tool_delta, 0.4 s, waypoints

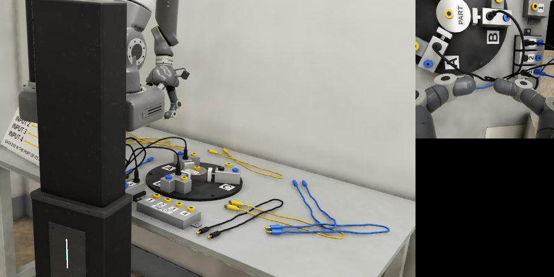R -128 430 1602, 3 94 -34, -61 -26 -75, 22, tips 0 -24 158, 30 124 157, 0 22 160, -30 125 157. Base. Camera 636, 2 30 96, 100 -6 0

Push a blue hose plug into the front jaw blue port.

R502483494486468541499t500500500i500500500m500500500r500500500 B500500500
